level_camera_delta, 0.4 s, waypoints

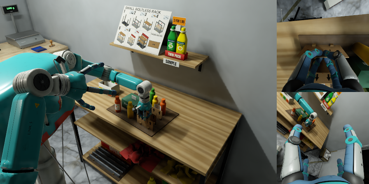R -140 345 595, 54 46 71, 81 -4 -58, 126, tips 0 -73 123, 72 0 123, 0 72 123, -72 0 123. L 30 824 1035, 1 100 -1, -100 1 -4, 7, tips 0 10 124, 11 0 124, 0 -10 124, -11 0 124. Base. Camera 905, -1 52 85, 100 1 0

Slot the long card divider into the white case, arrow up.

R500500500 L499482500500500500493t500487493i483500491m500517489r516500491 B500500500
